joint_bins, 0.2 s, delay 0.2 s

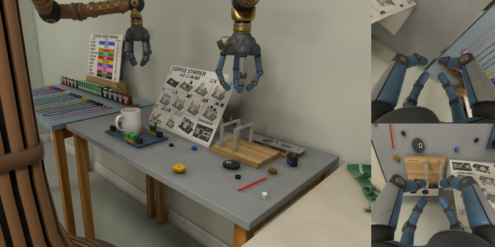R joints 72 77 -103 115 73 -83 -1, 574 -376 251, 0 1 -100, 70 72 0, 50, tips 0 -35 179, 35 0 179, 0 35 179, -35 0 179. L joints 60 65 -89 108 66 -98 42, 637 306 267, 0 0 -100, -100 6 0, 42, tips 0 31 179, 31 0 179, 0 -31 179, -31 0 179. Torso joints 523. Base. Camera -281 -1000 452, 66 68 -31, 72 -69 1

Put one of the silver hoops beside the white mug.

127 118 117 116 117 138 123 65 128 128 128 128 128 128 128 128 128 128 128 128 128 128 128 128 128 128 128 55 128 128 128 128 128 128 128 128 128 128 128 128 128 128 128 128
